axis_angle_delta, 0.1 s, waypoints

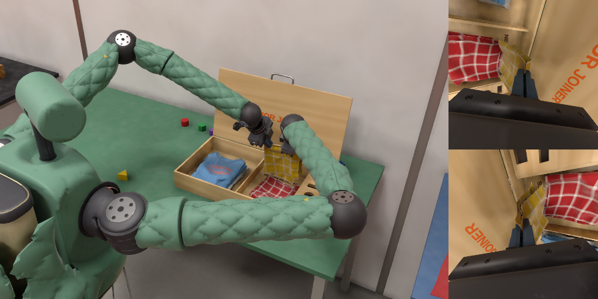R 831 -380 187, 51 19 -84, -85 -3 -53, 3. L 827 -284 187, 53 -15 -84, 85 2 53, 3. Base. Camera -533 -919 1172, 70 43 -56, 52 -85 0

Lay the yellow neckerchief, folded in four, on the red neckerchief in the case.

right position: -1.3 0.0 -1.7; rotation: 0.11 0.99 -0.02 1.0; gripper: 0.3
left position: -1.3 0.1 -1.7; rotation: -0.03 -0.99 0.15 0.6; gripper: 0.4
base: 0.0 -0.1 0.0
